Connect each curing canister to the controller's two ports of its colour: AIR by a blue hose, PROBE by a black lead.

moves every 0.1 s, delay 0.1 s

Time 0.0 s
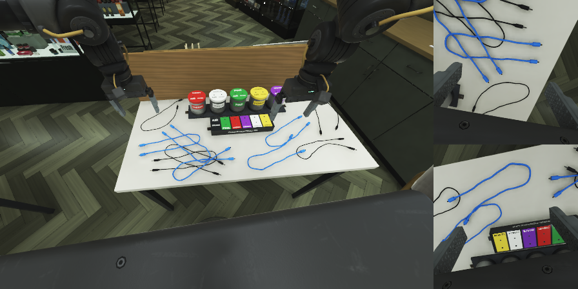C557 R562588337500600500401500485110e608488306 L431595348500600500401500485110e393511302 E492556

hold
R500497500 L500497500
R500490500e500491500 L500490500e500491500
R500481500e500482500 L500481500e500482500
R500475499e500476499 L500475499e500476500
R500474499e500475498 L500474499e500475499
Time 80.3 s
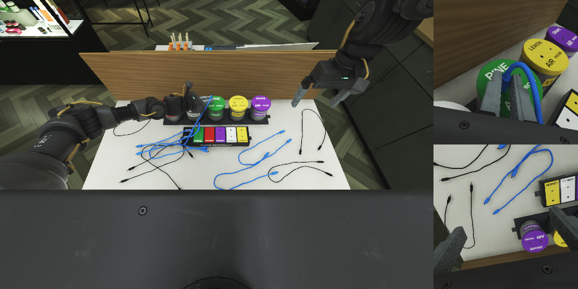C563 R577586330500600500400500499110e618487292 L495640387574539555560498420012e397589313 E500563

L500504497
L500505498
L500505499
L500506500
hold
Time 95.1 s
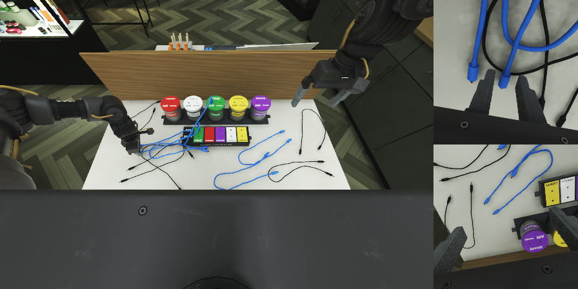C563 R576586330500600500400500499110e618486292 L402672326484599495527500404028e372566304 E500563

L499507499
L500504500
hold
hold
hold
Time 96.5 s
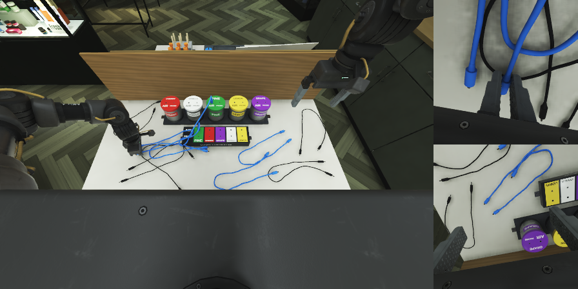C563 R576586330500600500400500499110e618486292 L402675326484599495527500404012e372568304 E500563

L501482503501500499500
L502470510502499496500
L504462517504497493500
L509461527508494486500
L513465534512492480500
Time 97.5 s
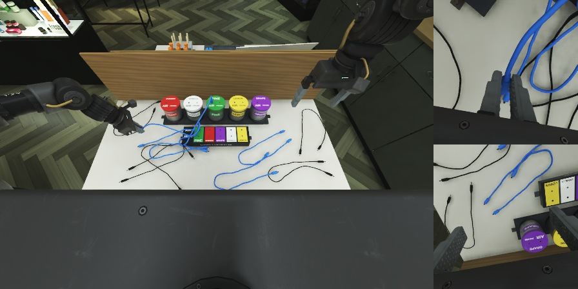C563 R577586330500600500400500499110e618487292 L412648350530592527551508415012e356559285 E500563

L521480536517484473500e491512480
L521479536518485474500
L523478537518485474500
L524480540519487476500
L525482543519489479500
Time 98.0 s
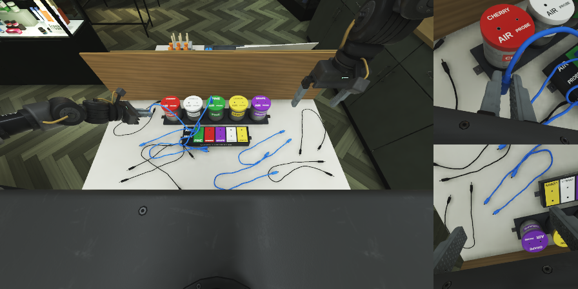C563 R577586330500600500400500499110e618486292 L422637368553559561574502433012e355568280 E500563

L525490542515493485500
L523499538510496491500
L519506529
L512507518
L506505507500499500500
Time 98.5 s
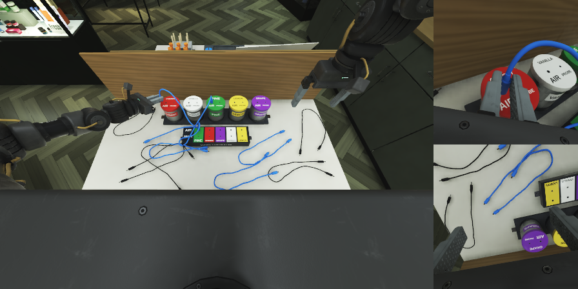C563 R576586330500600500400500499110e618486292 L433634387556536575580500440012e364579289 E500563

hold
hold
hold
hold
hold
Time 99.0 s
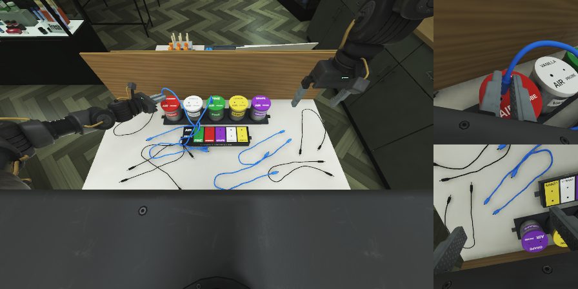C563 R577586330500600500400500499110e618486292 L434635388555536575580500440012e364579290 E500563

hold
L501501499501500498500
L501503499502500497500
L501506499
L500506500
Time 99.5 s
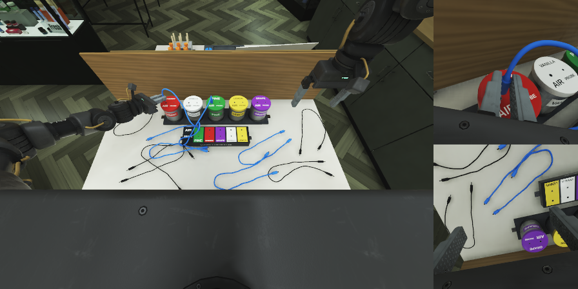C563 R576586330500600500400500499110e618486292 L434636387556534575580499440012e365581289 E500563

L500506500
L500506500
L500506500
L500505500
hold
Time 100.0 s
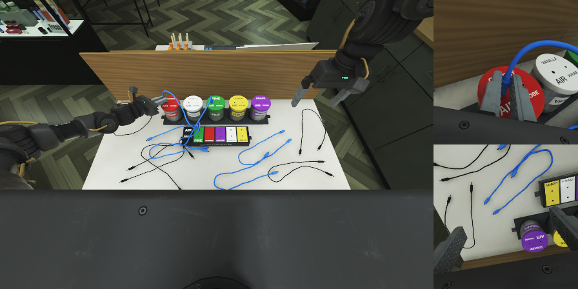C563 R576586330500600500400500499110e618486292 L434639388557533576580499440012e366583289 E500563

hold
hold
L499506500
L499508499
L499509499
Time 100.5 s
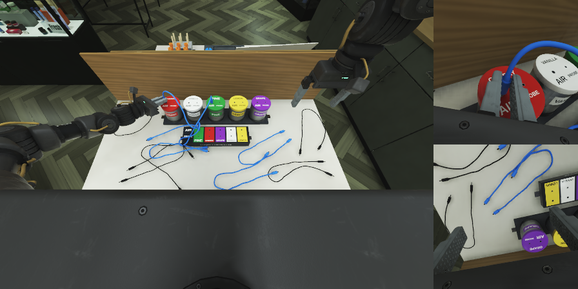C563 R576586330500600500400500499110e618487293 L434639388557532576580499440012e366584290 E500563

L500510500498499501500
L500511500
hold
hold
L500503500
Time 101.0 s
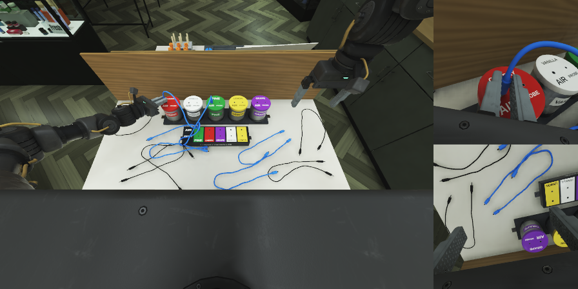C563 R576586330500600500400500499110e618487293 L434639388556531577581499441012e366584290 E500563

L500497500
L499495499
hold
L499495498
L499496498
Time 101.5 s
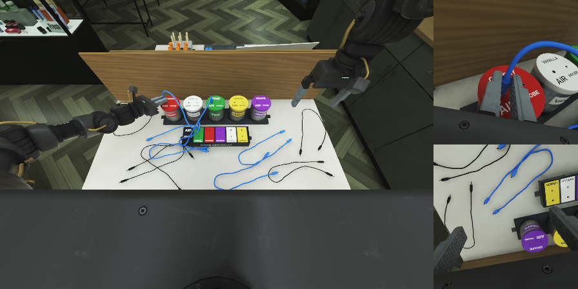C563 R577586330500600500400500499110e618486292 L434639387556534575581499441012e365582288 E500563

L499500499
L500505500
L500506501
L500505500
L500504499
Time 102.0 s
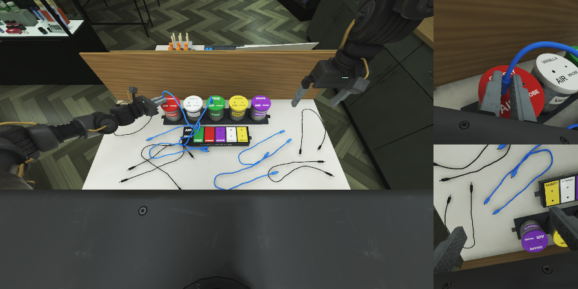C563 R576586330500600500400500499110e618486292 L434639387556533576581499441012e365583289 E500563

hold
hold
hold
L500506499
L500508499
L500509499
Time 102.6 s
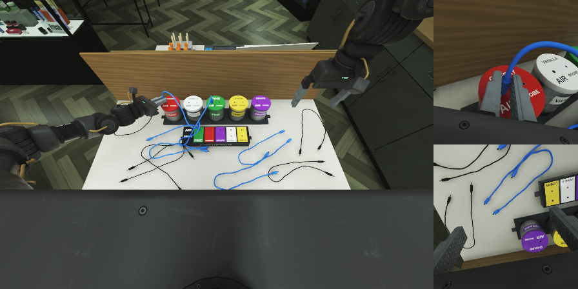C563 R576586330500600500400500499110e618487292 L433639387556532576581499441012e366584289 E500563

R500500501 L500510499
hold
hold
L500510499
hold
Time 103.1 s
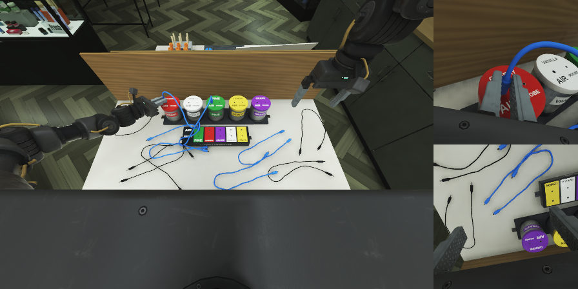C563 R577586330500600500400500499110e618487293 L433639388556531577581499441012e366584289 E500563

hold
L500510499
L500512499496500502500
L500515499
L499517499e503499504
L499519499e503500504
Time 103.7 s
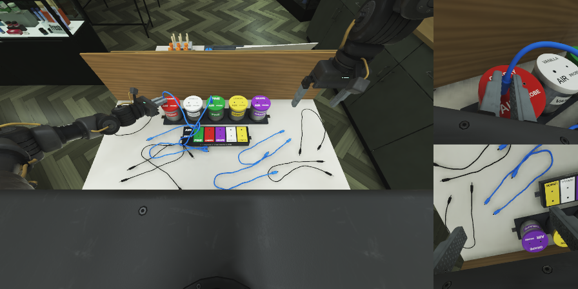C563 R576586330500600501400500499110e618487293 L433640388556532577581499441012e366584290 E500563

L499520499495501502500e503502503
L499522499e503504502
L499524499495500503500
L499526499
L499528499
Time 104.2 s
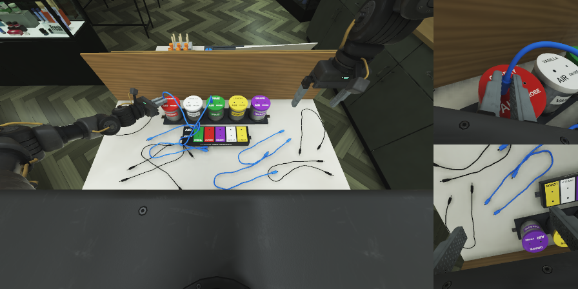C563 R576586330500600501400500499110e617487294 L433640389556531577581500441012e366584292 E500563

L499529499
L499530499493500504500
L499530499
L499504504500500500500
hold
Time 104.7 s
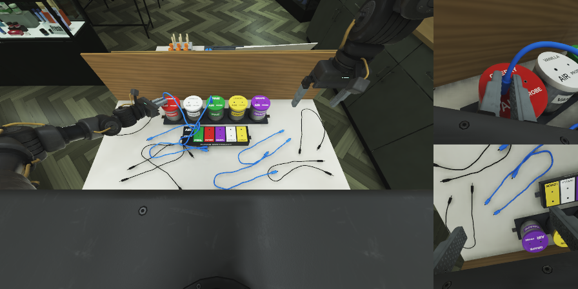C563 R576586330500600501400500499110e617487294 L433641389556531577581500441012e366585291 E500563

L499504504
hold
hold
hold
L499502504500499500500
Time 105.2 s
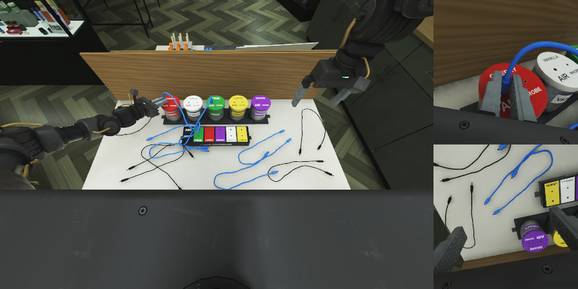C563 R576586330500600500400500499110e618486293 L433641388557531576580499440012e366585290 E500563

L499500504
hold
R500501501
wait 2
L500500501500500500500
hold
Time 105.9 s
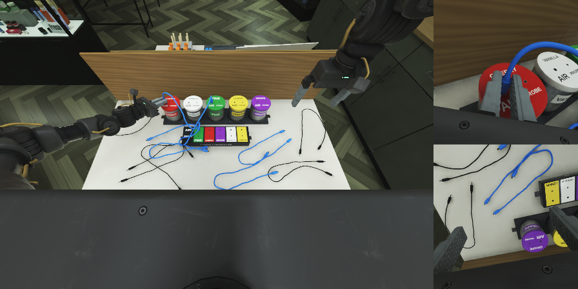C563 R577586330500600500400500499110e618486292 L434641388557531576580499440012e366584290 E500563

hold
hold
L500500500
hold
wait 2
L500500500500500500516
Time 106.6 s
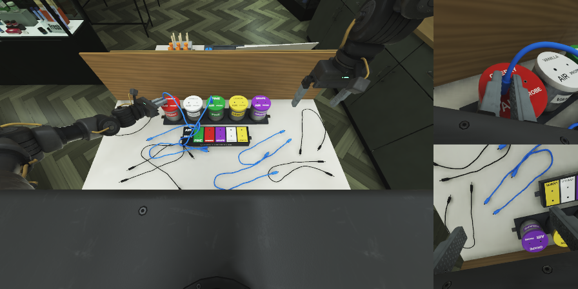C563 R577586330500600500400500499110e618486292 L434641387557531576580499440012e366584289 E500563

hold
hold
hold
hold
hold
L495496496501499500500
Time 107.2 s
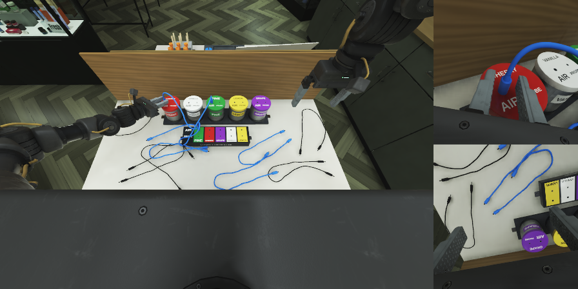C563 R577586330500600500400500499110e618486292 L434641387557531576580499440028e366584289 E500563

L490493490500499501500
L484493478497501504500
L480496468493503509500
L480504466488506515500
L482512468484509521500
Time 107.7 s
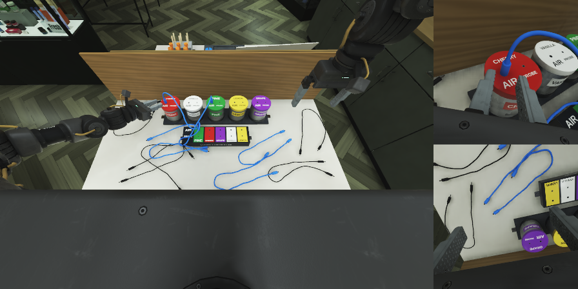C563 R577586330500600500400500499110e618486292 L426639376555544571578503438028e358575282 E500563

L485517472481512525500
L485519474481513527500
L486519475481513528500
L486519475480513528500
L487518476480512528500
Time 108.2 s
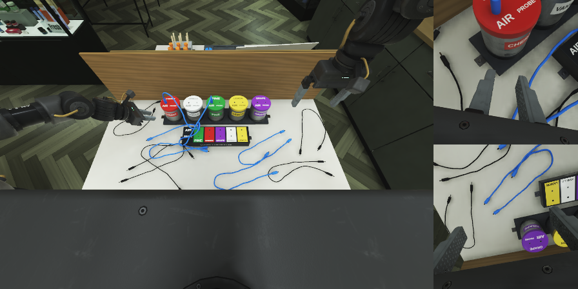C563 R577586330500600500400500499110e618486292 L419648362537584540560511421028e359563290 E500563

L487519477480511529500e531483544
L488521478479510529500
L489521480479509528500
L491524482480506525500
L493525485484503522500
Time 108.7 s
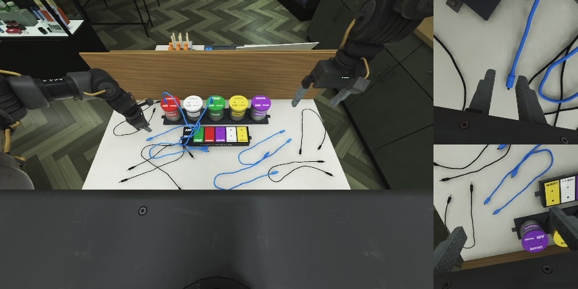C563 R577586330500600500400500499110e618486292 L413659351498600504542505409028e377559311 E500563

L495522490489501515500
L497517494
L498510498498500502500
hold
hold
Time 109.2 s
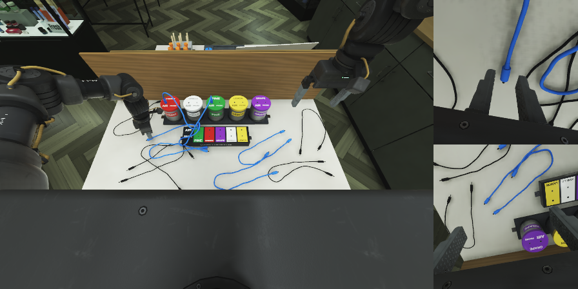C563 R577586330500600500400500499110e618486292 L411666349485599494540500409028e388563318 E500563

hold
hold
hold
L499504498499497502500
L498510497498495503500
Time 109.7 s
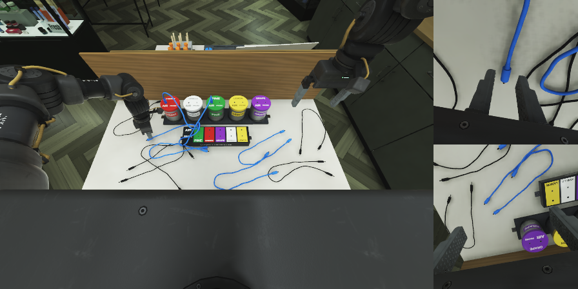C563 R577586330500600500400500499110e618486292 L411666349484598493542500409028e388564318 E500563

L498515497498495503500
L498517499499496502500
L498514499
L498511499
L499506499
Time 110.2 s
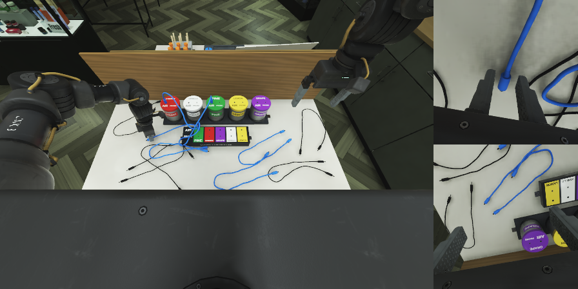C563 R577586330500600500400500499110e618486292 L410674347481598490547500412028e392569319 E500563

L500504500
hold
hold
hold
hold
L499499499500500500472
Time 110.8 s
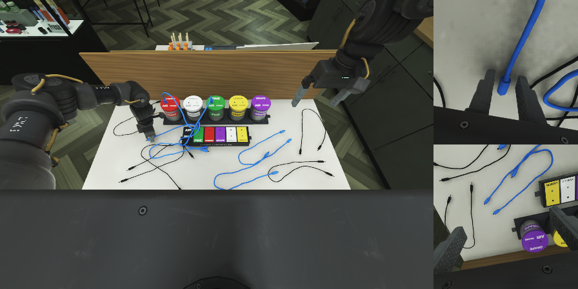C563 R577586330500600500400500499110e618486292 L410675348481598490547500412028e392569319 E500563

hold
L500500500
hold
hold
hold
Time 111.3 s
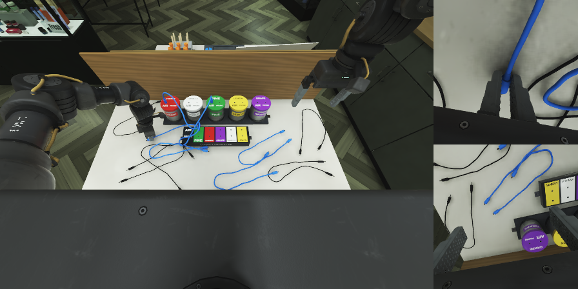C563 R577586330500600500400500499110e618486292 L410675348481598490547500412012e392569319 E500563

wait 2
L501492500
L503483500
L511472499504503495500
L520468498508505489500
L530468497513507482500
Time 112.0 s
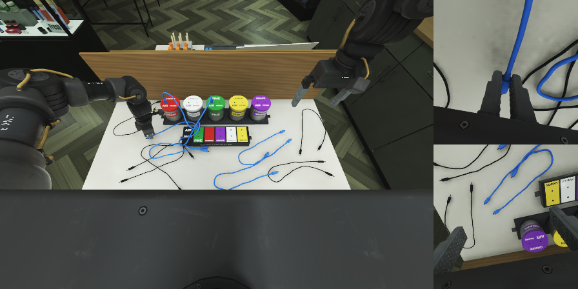C563 R577586330500600500400500499110e618486292 L414665347487599496544502410012e385563316 E500563

L537474496516506476500
L541479496517504472500
L544482496517502470500e461509460
L546485496515499470500e469514463
L549486496514495470500e477519467
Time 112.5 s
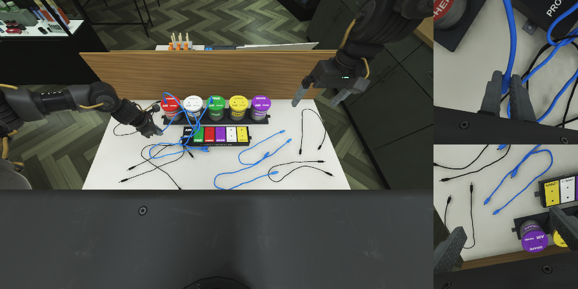C563 R577586330500600500400500499110e618486292 L435654346532592524542509409012e366564299 E500563

L550488496513492471500e484527470
L550489496513489472500e492533475
L549490496512486474500
L548491497511483477500
L546493499510482480500
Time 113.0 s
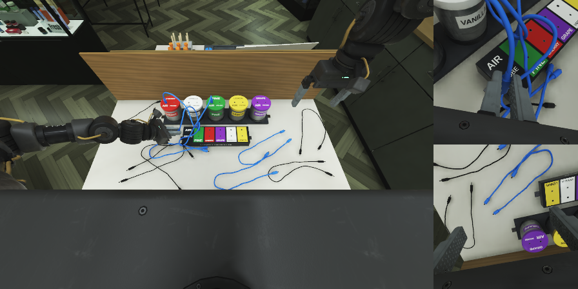C563 R577586330500600500400500499110e618486292 L460648344559562551562504422012e364580288 E500563

L544496500509481483500
L540498502509481487500
L537501504510482490500
L535505510510482492500
L534510516510482494500
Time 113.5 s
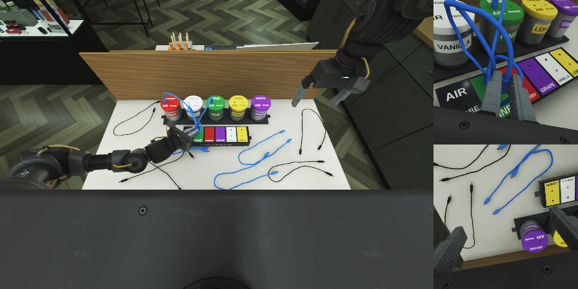C563 R577586330500600500400500499110e618486292 L480647346551539577584499445012e382609283 E500563

L531516522508485497500e561544497
L526520525506490499500
L520517523503495500500
L511513516501497500500
L505506508
